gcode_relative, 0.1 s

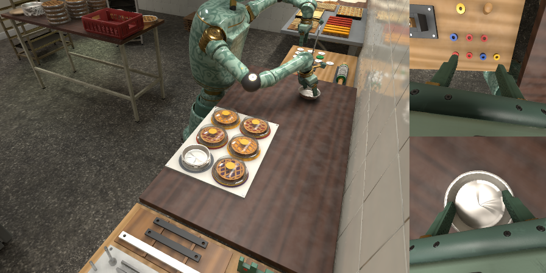R 619 -74 45, 32 31 -90, 70 -71 1, 83. L 474 334 139, 9 -1 -100, -17 -99 0, 68. Base. Camera 678 -1430 790, -35 67 -66, 89 46 0

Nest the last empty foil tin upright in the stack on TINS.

T1 G91 G1 X-4.6 Y-12.0 Z17.1 A0.0 B-0.1 C-2.3 S86.8
